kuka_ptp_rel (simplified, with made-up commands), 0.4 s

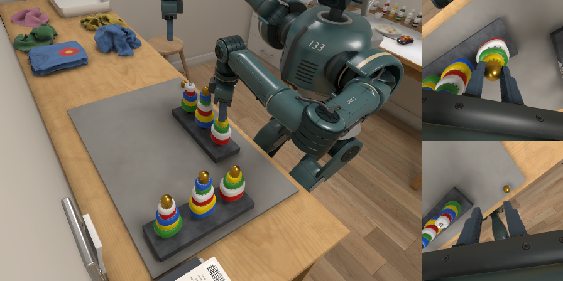R joints 134 52 -119 95 -64 95 53, 451 -300 256, 0 -1 -100, -27 -96 1, 35. L joints 96 27 -83 108 -82 97 -131, 397 61 157, 0 0 -100, 53 85 0, 24. Torso joints 318. Base. Camera 716 672 700, -31 -65 -69, -93 37 6

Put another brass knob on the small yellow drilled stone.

R: PTP_REL {A1 0.09, A2 -0.07, A3 0.06, A4 -0.13, A5 0.09, A6 0.16, A7 -0.04}
L: PTP_REL {A1 -0.08, A2 0.15, A3 0.28, A4 0.05, A5 -0.02, A6 0.14, A7 -29.08}
L: GRIP(35.3)
SET_torso({t1 -1.3})
